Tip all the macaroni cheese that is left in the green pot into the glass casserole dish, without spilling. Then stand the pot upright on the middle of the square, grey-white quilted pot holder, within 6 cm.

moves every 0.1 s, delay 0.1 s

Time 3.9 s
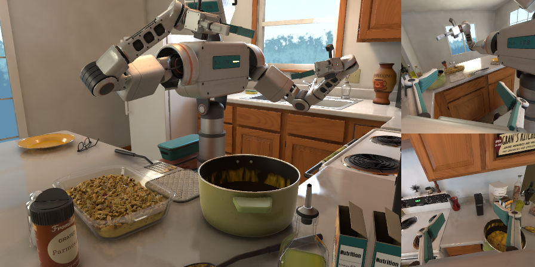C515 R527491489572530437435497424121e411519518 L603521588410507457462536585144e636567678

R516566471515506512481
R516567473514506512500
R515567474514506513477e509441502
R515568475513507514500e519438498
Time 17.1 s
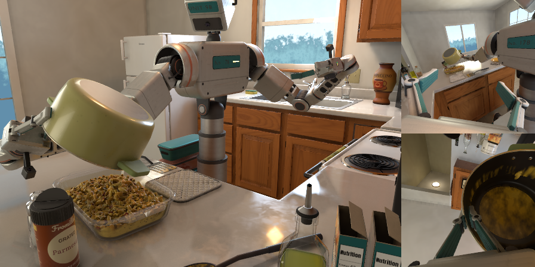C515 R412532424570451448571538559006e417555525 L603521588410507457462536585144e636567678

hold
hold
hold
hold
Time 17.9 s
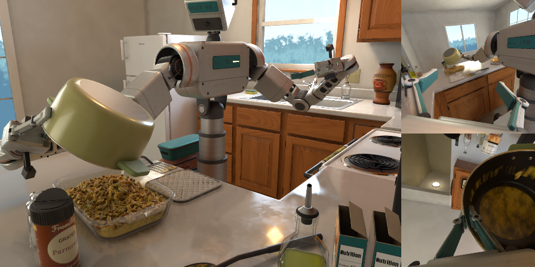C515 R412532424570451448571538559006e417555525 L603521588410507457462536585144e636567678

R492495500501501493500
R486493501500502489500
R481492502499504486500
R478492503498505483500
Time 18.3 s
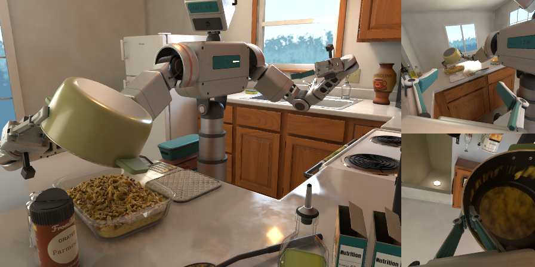C515 R410531424568448448572536558006e416555525 L603521588410507457462536585144e636567678

R476492504498505482500
R477492504498505482500
R478492504498505483500
R483494503498504486500
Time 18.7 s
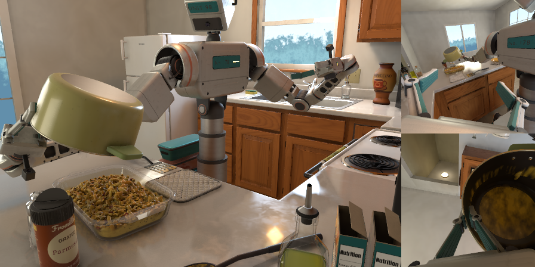C515 R402529426554435447581525552006e419560526 L603521588410507457462536585144e636567678

R488495501499503489500
R493497500
R496497499501500493500
hold
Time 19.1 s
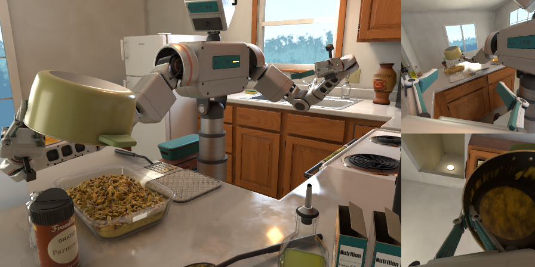C515 R399528427547430447585520549006e421561526 L603521588410507457462536585144e636567678

R499498498502500494500
hold
R499498498502500495500
hold
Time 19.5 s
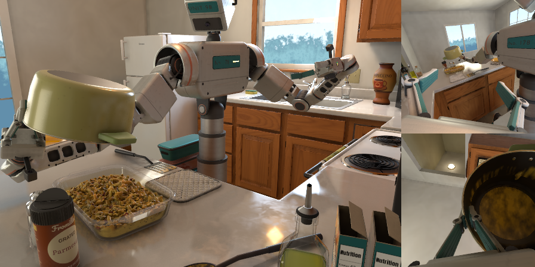C515 R398528427546429447585518549006e421562526 L603521588410507457462536585144e636567678

hold
hold
hold
R499497497
hold
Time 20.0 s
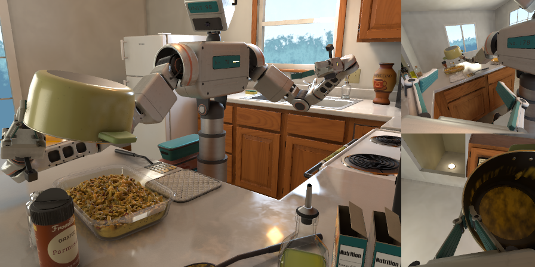C515 R398528427546428447585518549006e422562526 L603521588410507457462536585144e636567678

R499497497502500495500
hold
hold
R499498499501500496500
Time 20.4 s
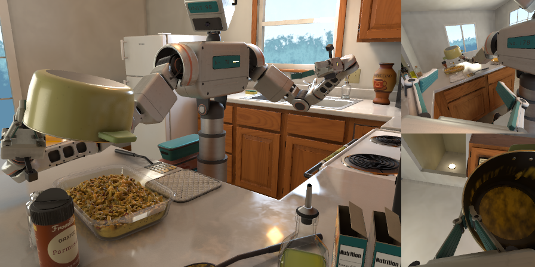C515 R398528426545428447585517549006e422562526 L603521588410507457462536585144e636567678

hold
R488488504
R467470514
R470472514e483486501
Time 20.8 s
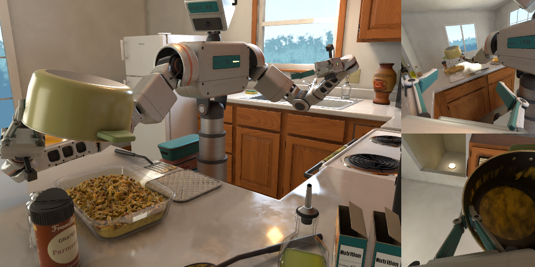C515 R397527427545428447585517549006e421562526 L603521588410507457462536585144e636567678

R497495500e497493495 Le501501500
R511507492e507501493
R495496499e500504497 Le502505498
R487488503e496502499
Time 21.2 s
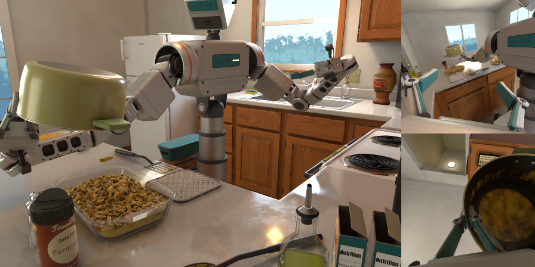C515 R394524428545428448585517549005e418558527 L603521587410507457462536585144e635566679

R503500498e504506495 Le504504499
R512507494e510509493
R496495499e501506497 Le504504499
Re496502499
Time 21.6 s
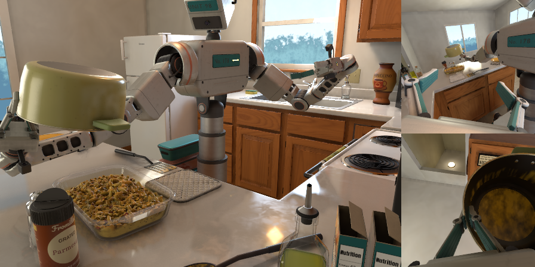C515 R394524429545428448585517550005e418558527 L603521588410507457462536585144e635566679

R499498500e503506496 Le503504498
R518512491e513510492
R523517486e515512491 Le503504499
R513509489e510509493
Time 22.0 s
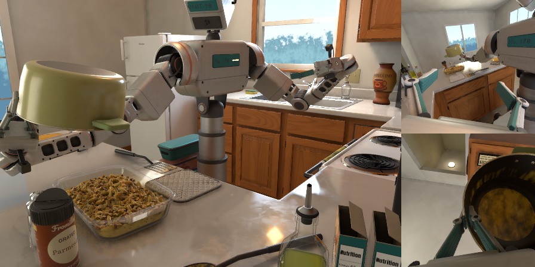C515 R395525429545428448585517550004e418558527 L603521588410507457462536585144e635566679

Re504505496 Le503502499
R499496501e502504497 Le503502499
Re502505497 Le503503499
hold
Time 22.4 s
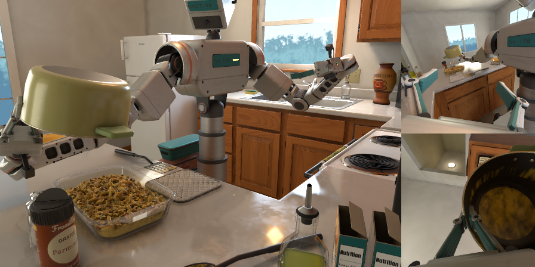C515 R396526428545428448585518550005e420558526 L603521588410507457462536585144e635566679

hold
hold
hold
hold
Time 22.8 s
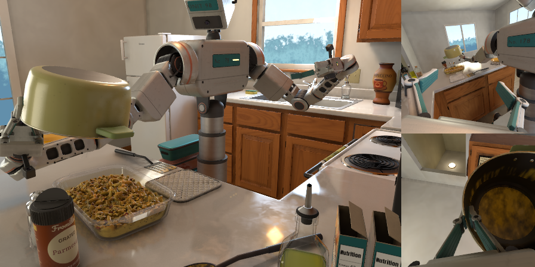C515 R396526428545428447585517549005e420560526 L603521588410507457462536585144e635566678

hold
hold
hold
hold
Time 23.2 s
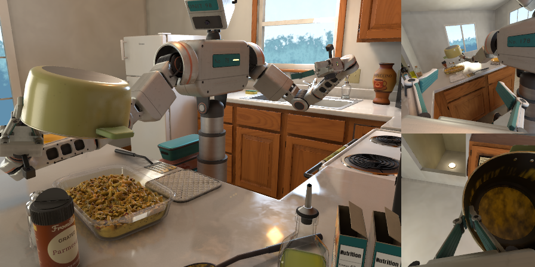C515 R396526427545428447585517549005e420560526 L603521588410507457462536585144e635566678

hold
R499498498
hold
hold
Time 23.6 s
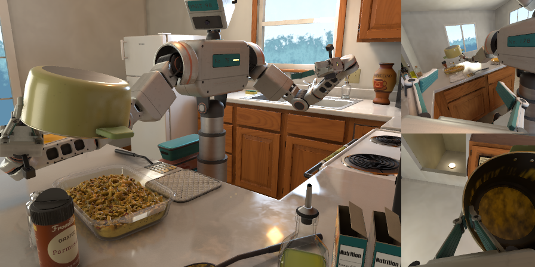C515 R396526427545428447585517549005e420560526 L603521588410507457462536585144e635566678

hold
hold
hold
hold
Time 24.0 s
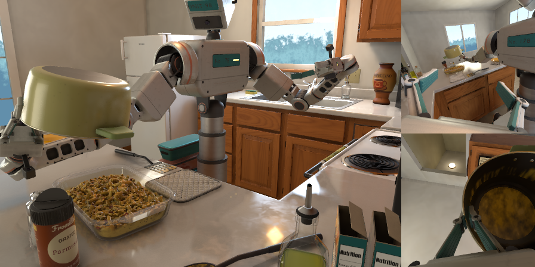C515 R396526427545428447585517549005e420560526 L603521588410507457462536585144e635566678

hold
R503493499501500500500
R509488499501500504500
R519481500501500510500
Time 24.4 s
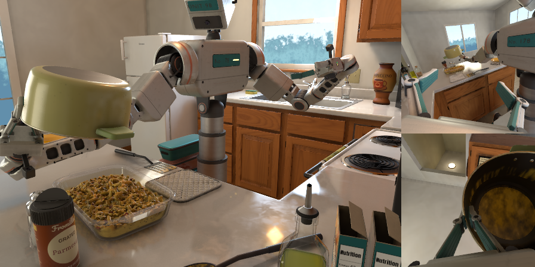C515 R397526427546429447585519549005e420560526 L603521588410507457462536585144e635566678

R527477500501500515500
R535477500501500518500
R539479500500500520500
R541482501500499520500
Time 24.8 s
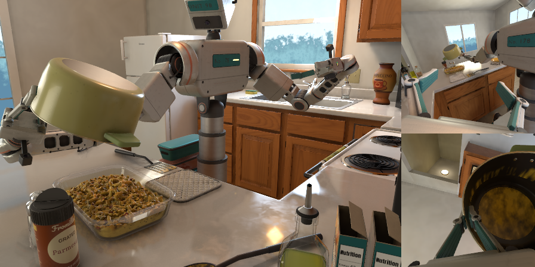C515 R406520427560440447579537549005e420561528 L603521588410507457462536585144e635566678

R542484501500498521500
R542485501500498521500
R542486501499498521500e492492499
R542488501499498521500e492491498
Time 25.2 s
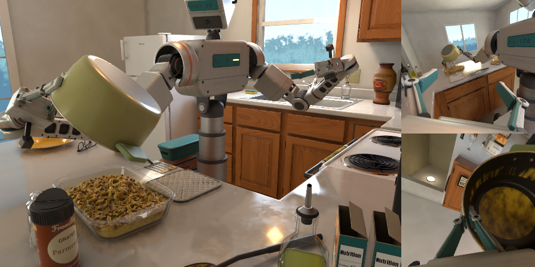C515 R420515427575459449565558549005e418561529 L603521588410507457462536585144e635566678

R542490501498498521500e492490497
R541491502498498521500e493490496
R541492503498498521500e493489496
R539492503497497521500e493486495
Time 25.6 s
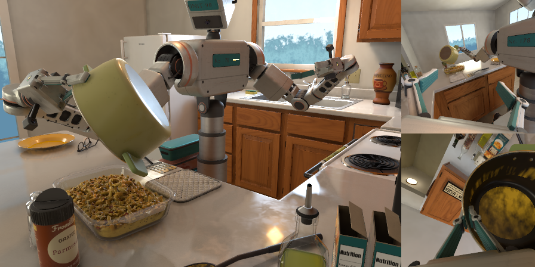C515 R433513427585480451545576548005e415557529 L603521588410507457462536585144e635566679

R538493504497497521500e493485495
R537494505496497521500e492483494
R537494505496497521500e493483496
R537494506495497521500e492481496
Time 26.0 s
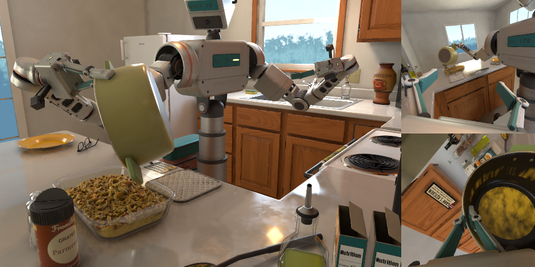C515 R446511428589502454520587544005e412552528 L603521588410507457462536585144e635566678

R536496507495498521500e493482495
R537498508496498522500e493480495
R539500508496498522500e494480495
R541502508497498522500e495478494
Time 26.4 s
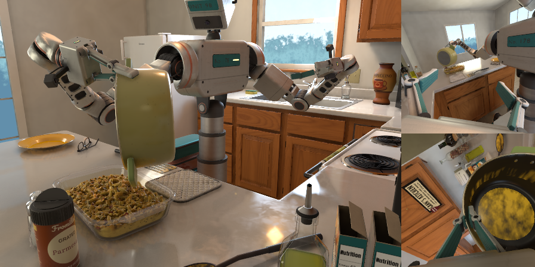C515 R460511430586526455492592538004e409545527 L603521588410507457462536585144e635566678

R543504509497499523500e496475492
R544508510497499523500e497475492
R544510512497499523500e497472492
R544513515497498523500e498471492
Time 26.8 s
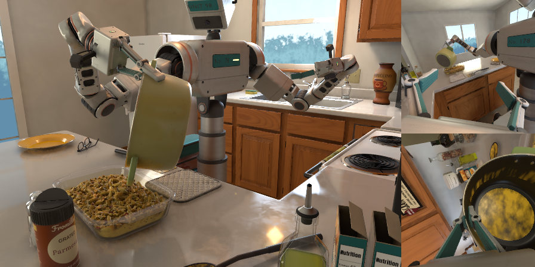C515 R473513432577544454470589534004e408540525 L603521588410507457462536585144e635566678

R543514519497498524500e499467491
R541513523497497524500e501465490
R540511526497497524500e503461489
R538511529497497524500e504458489
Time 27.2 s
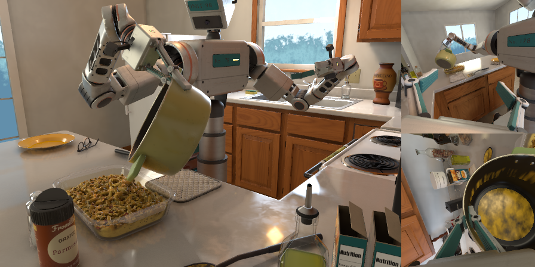C515 R487519438563561453446579530004e407531524 L603521588410507457462536585144e635566678

R535512531497496525500e509454487
R532514532496495525500e511456487
R528515531496494525500
R524516530496493525500
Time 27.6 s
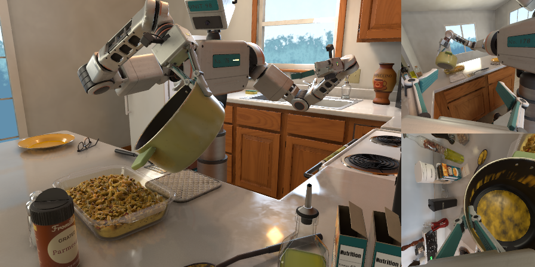C515 R500524448544575451423560523004e409516520 L603521588410507457462536585144e635566678

R521516530496493525500
R519516530496493525500
R518516530495493525500
R515518530495492525500e530448491
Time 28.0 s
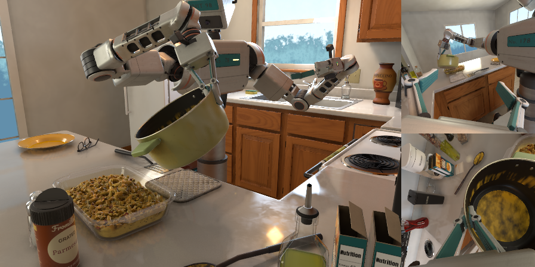C515 R507531458527582449409539514004e414505517 L603521588410507457462536585144e635566678

R514520530496492526500e534446491
R511523530496493526500e538447492
R509527529496493526500e544451491
R508535528495494526500e551457490
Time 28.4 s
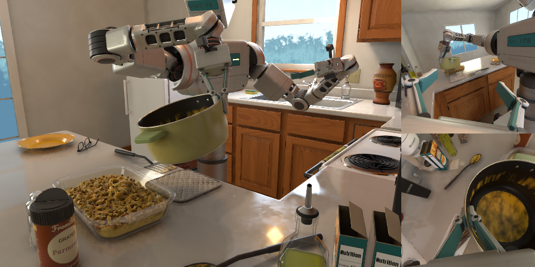C515 R511537466511584446402517506004e420494515 L603521588410507457462536585144e635566679

R506543526495494526500e558462489
R503553523495495525500e565472487
R501558518496496523500e567482486
R499551512497497518500e559492488
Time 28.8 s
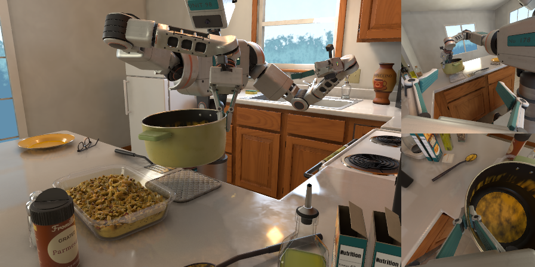C515 R513553474492580441400491501005e434483511 L603521588410507457462536585144e635565679

R498539506499498513500e548495493
R498521503e533496497
Re524494499
Re518495500
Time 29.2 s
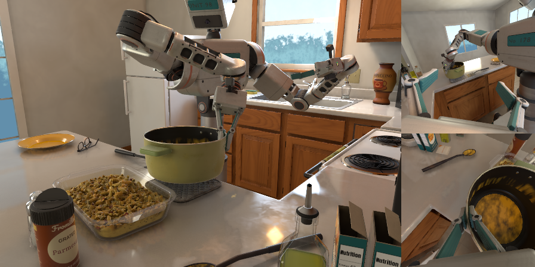C515 R513566475485577439402480500007e446481508 L603521588410507457462536585144e635565679

Re515495501
Re516496500 Le501503498
R499497501499499506500e516497501
R499497502499500508500
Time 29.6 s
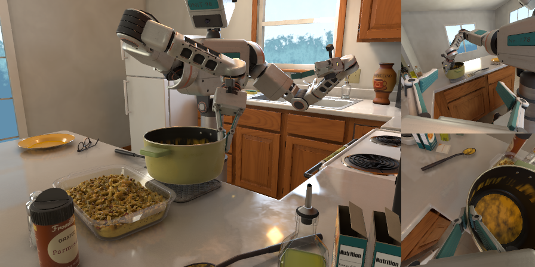C515 R513566475485578439402480499007e446481508 L603521588410507457462536585144e634565679

R500497502499500509500
hold
R500497501500500506500
R499497501500499506500
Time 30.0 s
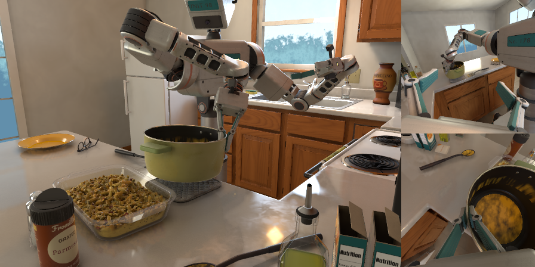C515 R513566476481576438403476499007e449480508 L603521588410507457462536585144e634566678

hold
hold
R500497502500500505500
hold
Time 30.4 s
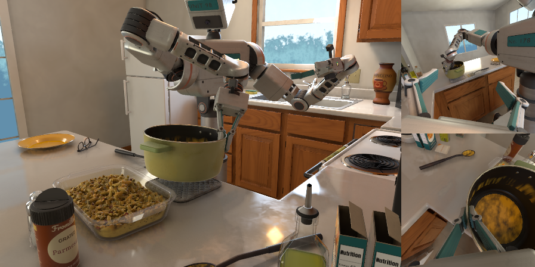C515 R513566476481576438403475499007e450480508 L603521588410507457462536585144e634566678

hold
R500502502500501504500
R501507502501502502500e501501498
R501514503503503499500e499504498
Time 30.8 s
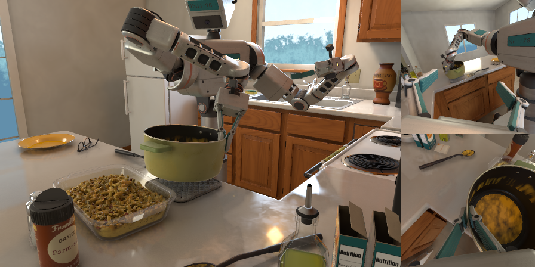C515 R513567476480576438403474499007e450480508 L603521588410507457462536585144e634566678

R501519503505504497500e495507497
R500518503e499502498
R500517502503502498540e506498499 Le501497502
R501511501501501500540e509495499
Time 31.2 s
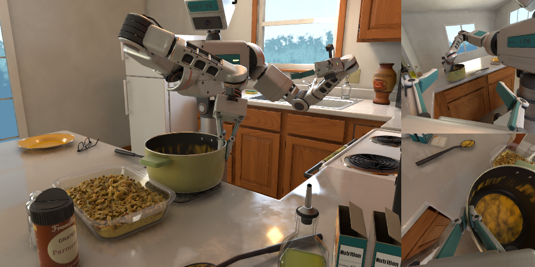C515 R513573476484580442402482502007e448484507 L603521588410507457462536585144e635567678

R501505501500500501540e509492500
R499504501500500502533
hold
hold
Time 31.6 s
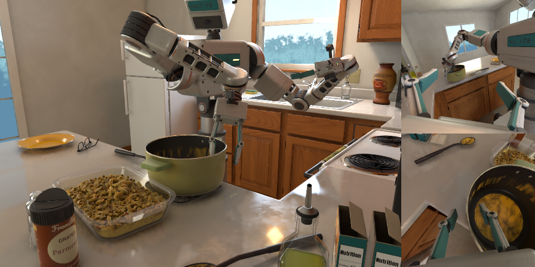C515 R513575476484580443402482502061e450482507 L603521588410507457462536585144e635566678

hold
hold
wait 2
R500499500
R500494504
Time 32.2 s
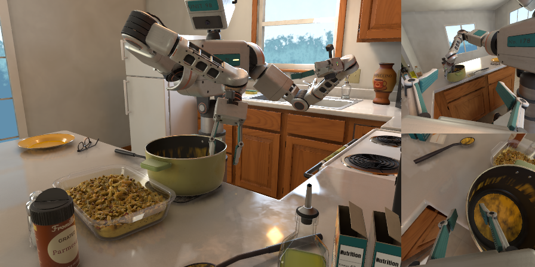C515 R513575476483580443402481502061e450482507 L603521588410507457462536585144e635566678

R501487508
R501474515
R502462521
R502453524
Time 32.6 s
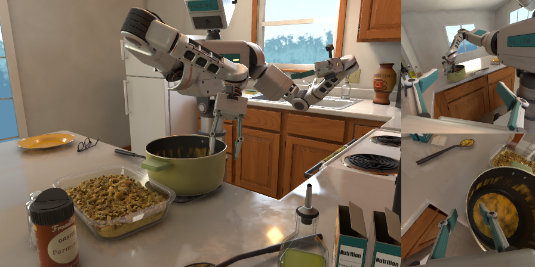C515 R514568480484580443402481502061e449478509 L603521588410507457462536585144e635566678

R502448525
R502447523e492474515
R502450522
R501460517
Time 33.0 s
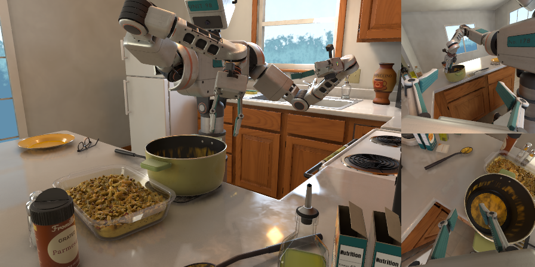C515 R514553487484580442402482502060e447471512 L603521588410507457462536585144e635566678

R501471512
R501484506
hold
R500498501
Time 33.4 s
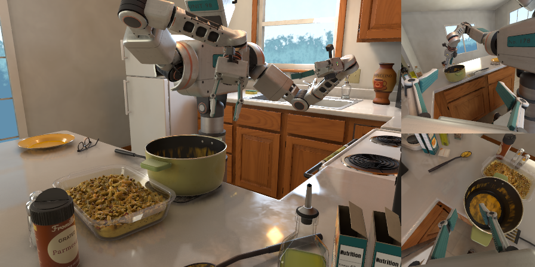C515 R515544491484580443402481502060e446466516 L603521588410507457462536585144e635566678

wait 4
R501500500
R501500501
hold
hold
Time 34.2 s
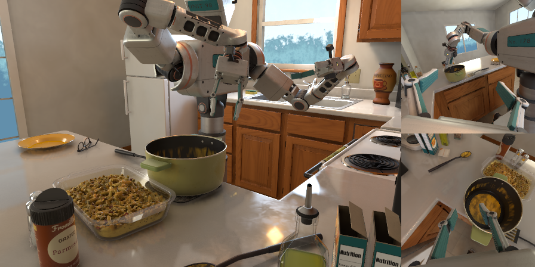C515 R515544491483580443402481502061e446465516 L603521588410507457462536585144e635566678

hold
hold
hold
hold
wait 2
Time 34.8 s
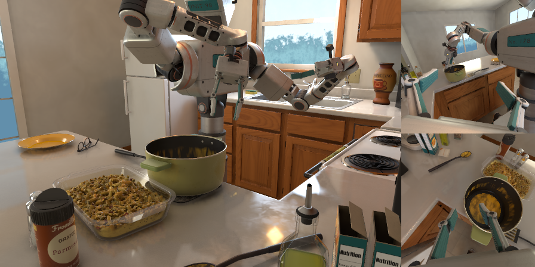C515 R515544492483580443402481502060e446465516 L603521588410507457462536585144e635566678

hold
hold
hold
hold
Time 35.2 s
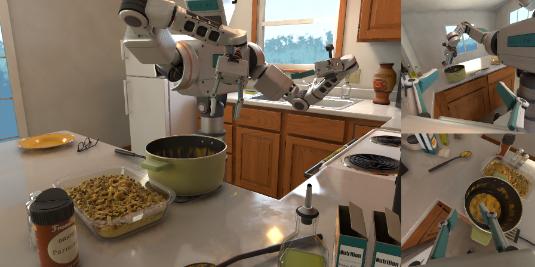C515 R515544492483580443402481502060e446465516 L603521588410507457462536585144e635566678

hold
hold
hold
hold
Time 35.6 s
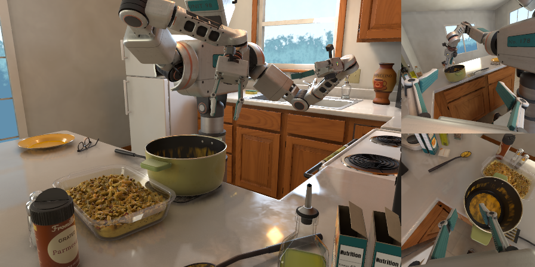C515 R515544492483580443402481502060e446465516 L603521588410507457462536585144e635566678

done
